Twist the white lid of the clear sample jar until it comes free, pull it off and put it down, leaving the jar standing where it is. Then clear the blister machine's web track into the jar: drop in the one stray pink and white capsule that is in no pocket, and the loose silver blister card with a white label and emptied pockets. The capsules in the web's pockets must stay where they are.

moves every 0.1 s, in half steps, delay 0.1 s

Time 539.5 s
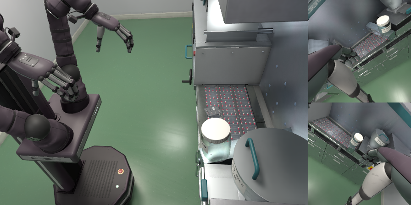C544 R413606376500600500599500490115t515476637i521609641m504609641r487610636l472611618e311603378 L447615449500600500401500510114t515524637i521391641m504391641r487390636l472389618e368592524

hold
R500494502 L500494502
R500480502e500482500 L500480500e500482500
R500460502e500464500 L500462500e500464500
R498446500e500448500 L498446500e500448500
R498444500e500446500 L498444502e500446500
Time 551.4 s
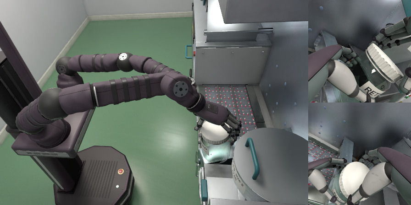C544 R540658373512599502595489471113t516478638i521605641m504606641r487606636l472607620e414609369 L543677374489520403402513513099t514514640i521401641m504400641r488401636l473401620e449653483

R498494504510610501500t500507502i500496500m500496500r500495500l500495501
R499494506506574499500l500495501
R496494504502540500500t500505501m500496500l500494500
R494496501500520500500i500496500m500495500r500495500l500496500
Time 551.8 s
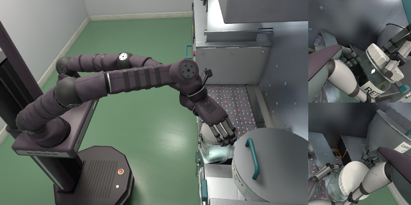C544 R540658373513599502557494418103t515484640i521602641m504602641r487601636l472603621e423613384 L543677374489520403402513513099t514514640i521401641m504400641r488402636l473401620e450653483

Rt500496500l500496500 Lt501469504r500506501
Ri500501500m500500499r500495500l500495500
R496498502498494500500t500509503i500496500m500499499r500499500l500500499
R496498502498482500500t500524505i499488501m500494500l500502500
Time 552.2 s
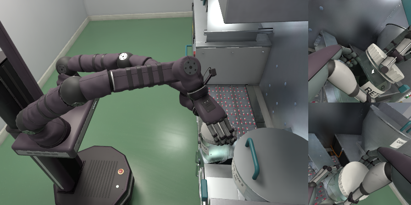C544 R540658373513599501552494415104t515482640i521601641m504600640r488596636l473596621e423614385 L543677374489520403402513513099t514515640i521402641m504401641r488402636l473401620e450653483

R498498502494458501500t500536505i499481501m500490500e479486462
R498498500490422501500i499481500
R498498500488394499500t499530502i500479500m501488500r500498500l500498500
R496500500486384497500
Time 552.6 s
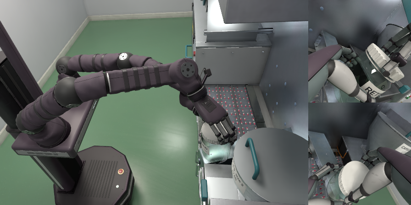C544 R540658373512599501575492435094t516491642i521600641m503599640r488597636l472600621e417609376 L543677374490520403402513513099t515515640i521401641m504401641r487402636l473401620e449653483

R496500502488386497500
R498498502488392497500i499479500m501488499e496540430
R500498502488396497500
R500498500490404497500
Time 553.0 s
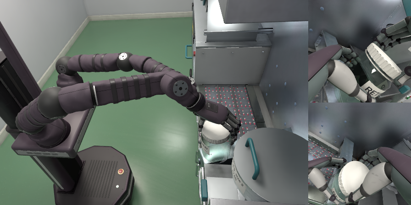C544 R540658373512599500599488489093t515492642i521599641m504599640r487596636l472598621e414610367 L543677374490520403402512513099t516515640i521401641m504401641r487402636l473401620e450653483

R500498502492416499500
R498498502494428499500
R498498504494434499500e559570529 L494498501
R498498504494442499500t499519503i500487501m501493500
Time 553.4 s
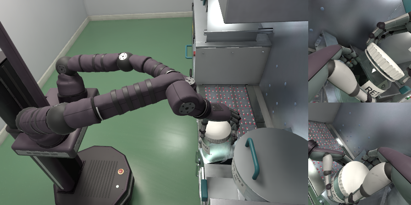C544 R540657373512599500591489541093t516491642i521599641m504598640r487595636l472598621e419621362 L543677374490520403402512512099t516515640i521401641m504401641r487402636l473401620e450653483

Rt500504501i500497500m500498500
R497498506500486500500t500499500i500502500m500502500r500502500l500502500 Lt498470503m500510500r501505500
R495498507502502500500t500498500i500504500m500505500r500504500l500503500
R494498505504514500500t499498500i500505500m500506500r500506500l500505500
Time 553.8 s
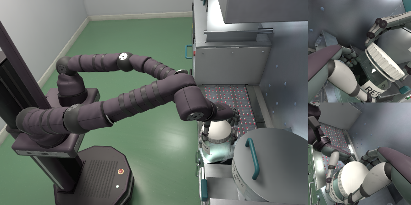C544 R540657373513599500578490562096t517488641i521599641m504598641r487595636l472598621e426628368 L543677374490520403402512513099t516515640i521401641m504401641r487402636l473401620e450653483

R496498504506540499500m500504500r500504500e461460465
R496498504508566499500
R494500505510582499500t500503501 L496498500
R494502505512592499500t501504501
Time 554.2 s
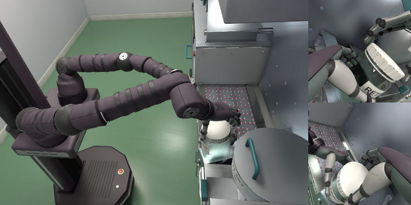C544 R540657373512599500591488539105t514484640i521604641m504604641r487601636l472603621e418619362 L543677374490520403402513513099t515515640i521401641m504401641r488402636l473401620e450653483

R496502502514596499500
R498498502514602499500t502504501
R500496502514606499500e508470568 L496498502
R500494504512610499500
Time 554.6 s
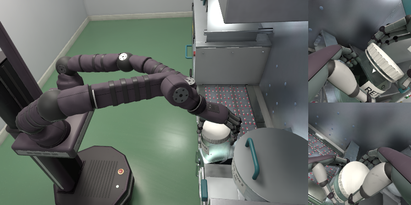C544 R540658373512599502599488489103t515486641i521604641m504604641r487601636l472603621e413609368 L543677374489520403402512513099t515515640i521401641m504401641r488402636l473401620e449653483

R500496502512618501500
R498496504512614501500t500496499i500497499m500495500r500495500l500495500
R498494504508584499500t500496499
R496494504502548500500t500496499i500496500m500495500l500496500
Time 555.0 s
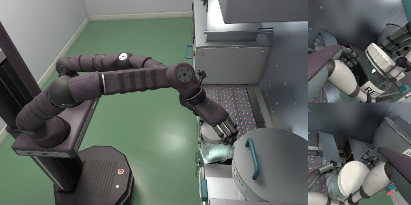C544 R540658373513599502564494424102t515485641i521602641m504601641r487598636l472600621e421611384 L543677374489520403402512513099t515515640i521401641m504401641r488402636l473401620e449653483

R496496502500522500500i500494500m501500500r500495500l500496500 L498498502
R496496502500512500500t500498499i500494500m500501500r500495500l500496500
R496498502500504500500i500499500r500495500l500496500
R496498502498496500500t500505502i499498501m500498500r500499500l500501500
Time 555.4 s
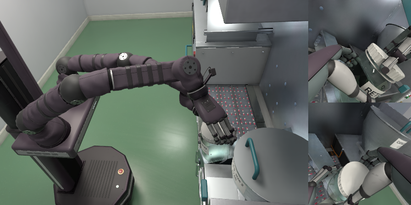C544 R540657373513599501552494415102t515482640i521597640m504600641r487593636l473594621e423613387 L543677374489520403402513513099t514516640i521402641m504401641r488403636l473401620e450653483

R496498502498484500500t500518505i499492501m500494500
R498498502496464500500t500531505i499484500m500490499r500499500
R498500502492428501500t500535504i499481499m500490499r500497500e462474439
R498500500486400499500t499532504i500480500r501495500 L496498500
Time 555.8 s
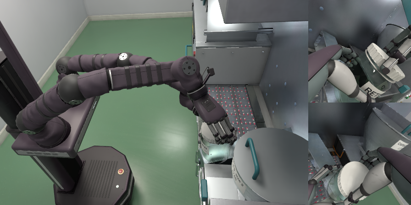C544 R540657373512599501563493422095t516488642i521597641m504598640r487594636l473596621e420610382 L543677374490520403402513513099t515515640i521402641m504401641r488403636l473401620e449653483

R496500500486386497500t499531503i500478500m501489500r501494500
R496500502486386497500r501494500
R498500502488390497500
R500500502488394497500
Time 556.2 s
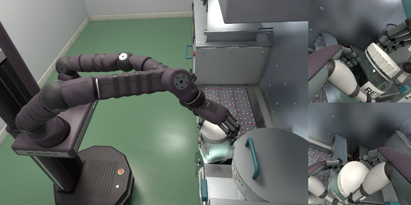C544 R540657373512599501595489470094t516489642i521597641m504597641r487593636l473596621e414608372 L543677374490520403402513513099t515515640i521402641m504401641r488403636l473401620e450653483

R500500502490402497500e530574449
R500500502492412497500
R498500502494424499500t498533503i499481499r500498500
R500498504494430499500
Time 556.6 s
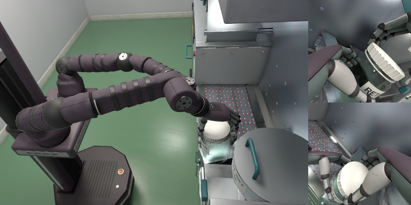C544 R540657373512599500593488535094t516487641i521596641m504596641r487591636l473596621e419621363 L543677374490520403402513513099t515515640i521402641m504401641r488403636l473401620e450653483

R499498506494440499500e565568549
R497500506496460498500m501491499r501497499 L494498503
hold
hold
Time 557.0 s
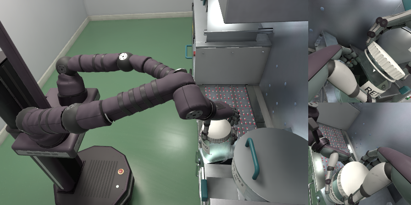C544 R540657373513599500577490563094t515488641i521596641m504596641r487592636l473596621e426628368 L543677374490520403402512513099t515515640i521402641m504401641r488403636l473401620e450653483

hold
R496502504502500500500
L494498501
hold
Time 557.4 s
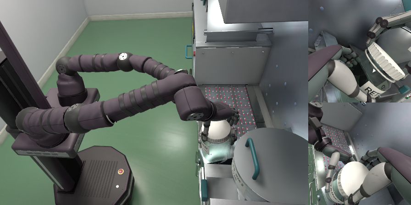C544 R540657373513599501577489563094t515488641i521596641m504596641r488592636l473596621e427629368 L543677374490520403402512513099t515515640i521402641m504401641r488402636l473401620e450653483

R496500504
R496496504
R496492504
R494488505
R494486505
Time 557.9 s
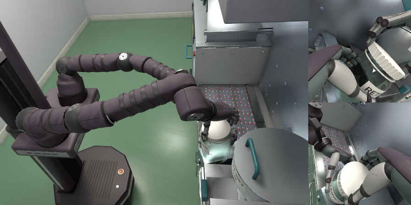C544 R540656373513599501577489563094t515488641i521596641m504596641r488592636l473596621e427629369 L543677374490520403402512513099t516515640i521402641m504401641r488403636l473401620e449653483

hold
L496498502
Rt500531503r500501500
hold
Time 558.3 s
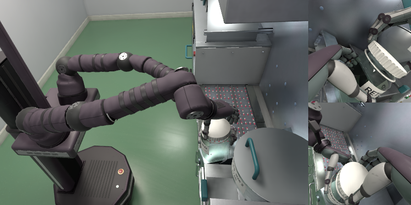C544 R540655373513599501577489563093t514489641i521596641m504596641r488592636l473596621e427628370 L543677374489520403402512513099t516515640i521402641m504401641r488403636l473401620e450653483

hold
R492476501t501531503i499480499r500498500
R486454497
R477452488500504498500e490484495
R464474475500508500500e458474429
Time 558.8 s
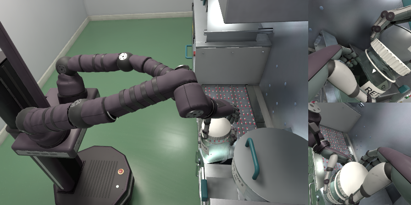C544 R540650372513599501577489563093t514489641i521596641m504597641r488592636l473596621e429627375 L543677374489520403402512513099t515515640i521402641m504401641r488403636l473401620e450653483

R456492460500512502500e441472401
R449500448502514504500 Lt499482503i499512500m500506500r500503500
R438502435504518504500t502530503m500490499r500499500 Lt500497501i500502500m500501500r500501500
R429514424504524504500 Lt501502500i500498500m500498500r500498500l500498500
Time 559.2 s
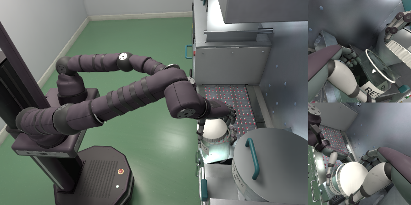C544 R533649365512599501581490558093t514489641i521596641m504597641r488592636l473596621e417621358 L543677374490520403402513513100t515516640i521402641m504401641r488403636l473401620e450653483

R429540422502530504500 Lt500503500i500496500m500496500r500496500
R442572437501534506500 L496496504t500506498i500492500m500491500r500492500l500490499
R462600459501536506500 Lt500512495i500485497m500486497r500485498l499488496
R482612476499534506500e472494480 L499498508t501510495i500488497m500490497l499491496
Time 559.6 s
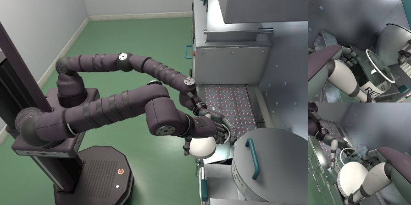C544 R522657352510600500590491542093t515489641i521596641m504597641r488592636l473596621e401615347 L543677374490520403402513513112t515521638i521395641m504394641r488396636l472393620e450653483

R501604484499528506500e499510490 L499498508t500505497i500494498l500496497
R521584486498520504500 L499496516
R543556488498512502500 L501488536
R559532489 L503484562t500500501
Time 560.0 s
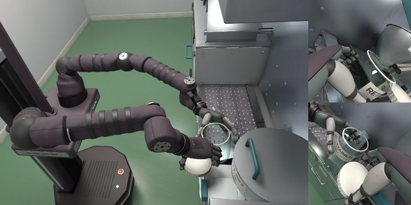C544 R522673349506600498596495527093t515489641i521596641m504597641r488592636l473596621e401616345 L543677375490520403402513513114t515529634i521386638m504387638r488386634l472390619e450653484

R565514490 L505480584
R563504490 L506480588
R558500493 L503482580
R546498494 L501486560
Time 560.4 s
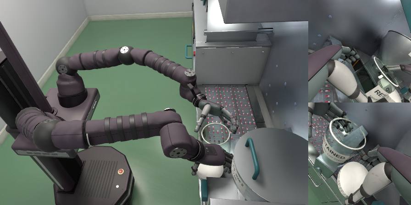C544 R534678346505600498597495525093t515489641i521596641m504597641r488592636l473596621e416628351 L544674389490520403402512513114t515529635i521386638m504387638r488386634l472390619e450649498

Rt503530503 L499490536
R508498499
hold
hold
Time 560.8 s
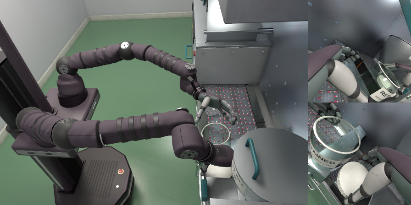C544 R539678345506600498597495525093t517489641i521596641m504596641r488592636l473596621e420631355 L545673395490520403402513513114t515529635i521386638m504387638r488386634l472390619e450648501

Rt500529503
hold
hold
R496498504
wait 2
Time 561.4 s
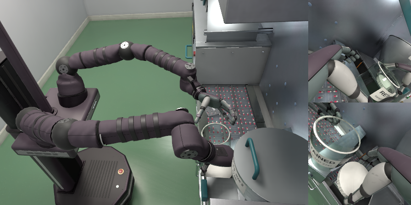C544 R539678345506600498597495525093t516489641i521596641m504596641r488592636l473596621e420631355 L545673395490520403402513513114t515529635i521386638m504387638r488386634l472390619e450648501

hold
Rt499529503
R496502502
R496508502
R496512502
R498512502
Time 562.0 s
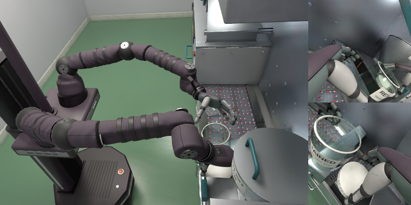C544 R539679345506600498597495525093t515489641i521596641m504597641r488592636l473596621e420631354 L545673395490520403402513513114t515529635i521386638m504387638r488386634l472390619e450648501

R498512502
R498512502
R496498502
hold
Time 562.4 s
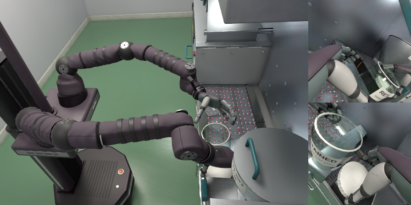C544 R539680345506600498597495525093t515489641i521596641m504596641r488592636l473596621e420631354 L545673395490520403402513513114t515529635i521386638m504387638r488386634l472390619e450648501

hold
hold
hold
R498498502
Lm500501500
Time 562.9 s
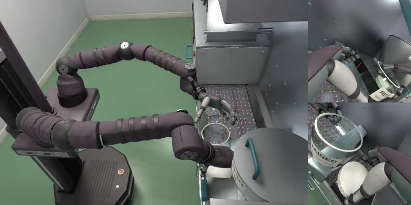C544 R539680345506600498597495525093t515489641i521596641m504597641r488592636l473596621e420631354 L545673395490520403402513513114t515529635i521386638m504387638r488386634l472390619e450648501

Lt500499500i498501500m500517500r500508501l499496498
Lt500497501i496503501m500552487r500537497l498518505
Lt500496502i495504502m501569462r502574468l500560497
Li496503502m502556449r503570442l505579465
Lm502527457r503539445l506555443
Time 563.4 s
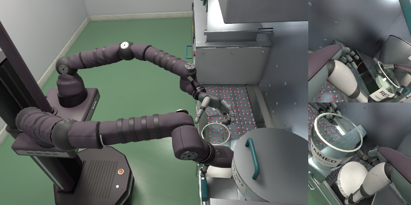C544 R539680345506600498597495525093t515489641i521596641m504597641r488592636l473596621e420631354 L545673395490520403402513513092t515526637i517389640m505450614r488446618l471432623e450648501

Lr502510471l505519450
Lm501502491r501501492
Lr500501494l501499492
Rt501515503i499488500m501495500 L499498506502502498500t500491502i500511500r500500495
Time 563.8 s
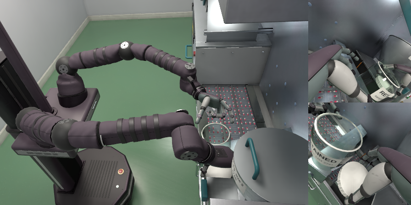C544 R539680345506600498597495525093t515489641i521596641m504597641r488592636l473596621e420631354 L545673395490520403402513513083t515525637i515390641m506465581r491468575l477469565e450648501

Rt500501500i500499500m500499500r500500501 L499498514507506493500t500489502i500512500
Rt500498500i500502500m500502500r500502500l500502500 L500498524515510489500t500486502i500512500
Rt500497499i500504500m500504500r500504500l500503500 L501498536522514482500t500489501i500512500
R496496502t500495499i500507500m500508500r500511499l500507500 L502500542528516477500i500512500
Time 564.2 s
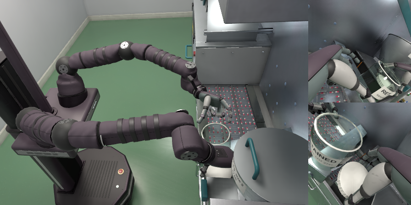C544 R539680345506600498597495525096t515486641i521597641m504597641r488592636l473597621e420631354 L545673396488524404403515516067t515515639i515402641m507465580r491468570l477468563e450647500

R496494502t500494498i500507500r500512500l500509499 L504500548530518475500i500512496
R496484502i500504500l500506500 L504500548532518475500t500495498i500512489
R494466505500500498500m500501500l500501501 L502498546532520475500t500492496i500510487
R483452508502500496500l500500501 L500498544532520477500t500489491i500504492
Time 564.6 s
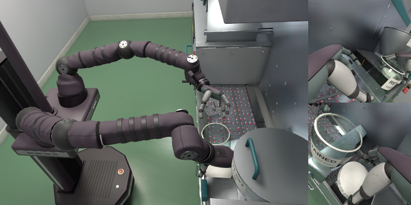C544 R539678345506600498597495525111t515480639i521605641m504605641r487605636l472607620e420630355 L546675405482545413409525531047t515505640i515421633m507465580r491468570l477468563e449644498

R457450510503502490500l500501499 L500500544530518477500t500489485i500503494
R427458511505504484500l500502499e399412453 L500502542528518477500t500490494i500503500
R399466511508506477500e366390456 L500500540528518477500t500502501i500501498
R385470514510506475500e355388473 L500500540528518477500t500499497i500500499
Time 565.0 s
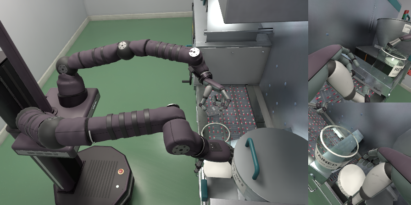C544 R534671347511599499596490524111t515479639i521605641m504605641r487605636l472607620e410622350 L547676412481561423416530545032t515492627i515425626m507465580r491468570l477468563e449644495

R381476521512506473500e361398492 L497500538528516477500t500496498i500505498m500500499r500500499l500500499
R386480528512506473500e372412509 L497502536526516480500t500487496i501511497m500500496r500500496l500500497e498518456
R399488543511504471500e388426524 L495506537526516480500t500500501i500501499m499500500r500500499l501500500e500516474
R413494560511502467500 L497510538526516482500t500498499i500501499m500500499r500500499l500500499e499516494
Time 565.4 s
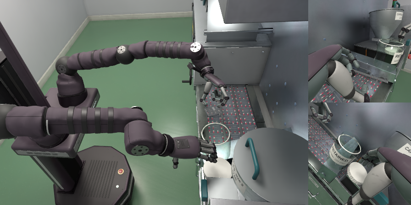C544 R513666350530595504594470519111t515479639i521605641m504605641r487605636l472607620e380599349 L547677420483576438427532560022t515485627i516433624m507465578r491468568l477468561e449647486

R430504576511500465500 L498512540528516479500t500506497i499492501m500500503r500500502l500500502e506512518
R452514593511498465500 L500510540528516477500r500500502e508516525
R471522603509498465500e500474540 L504514544528516475500e508526519
R488528614509496463500e524490526 L504522542528516475500e507536511
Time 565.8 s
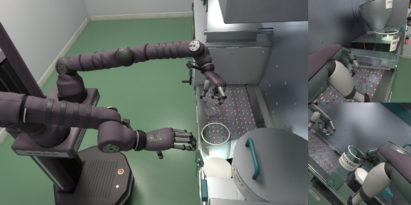C544 R503667364549586510585450516111t515479639i521605641m504605641r487605636l472607620e371591356 L548680427487587453437530572030t515490624i515426624m506465580r491468570l478468562e450650489

R498532619509496463500e543504506 L504530544530516475500e507536505
R503538622509494463500 L506538546532518475500e502522498
R503538624509494463500 L506542544532518475500e501508492
R503538624507494461500 L506548542532520475500e501516506
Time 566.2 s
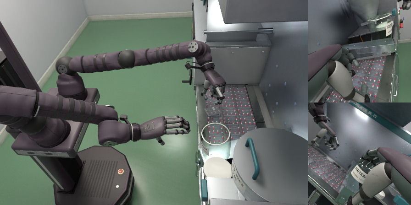C544 R504672385567573515571431515111t515479639i521605641m504605641r487605636l472607620e380593356 L550686435496595470449524583031t515491624i515425624m506465580r491468570l478468563e451654489

R503536620507496463500 L506552542532520475500e502538524
R505528600507496469500 L506552542532518475500e508550541
R503522578506496477500 L504554540532518475500
R500512544503498486500 L503554538532518475500
